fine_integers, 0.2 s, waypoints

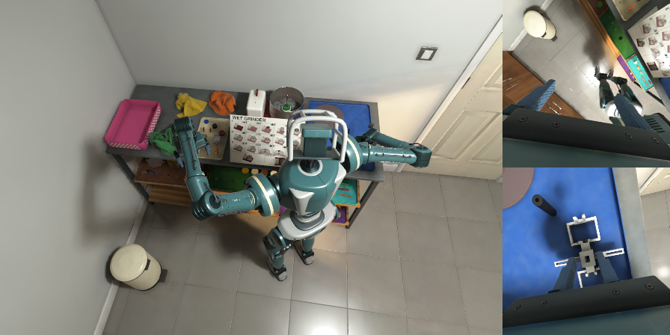R 190 -530 76, 27 -19 -94, -59 -81 0, 39. L 294 393 518, 0 0 -100, 0 -100 0, 110. Base. Camera -458 485 1578, 48 -22 -85, -48 -88 -4
19001,-53023,7580,28552,-9235,4927,3870,29421,39325,51824,31416,39,37,11000,0,0,0

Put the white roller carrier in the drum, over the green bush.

19120,-53211,6080,28505,-9368,4916,3870,29447,39299,51826,31417,38,34,11000,8,19,0
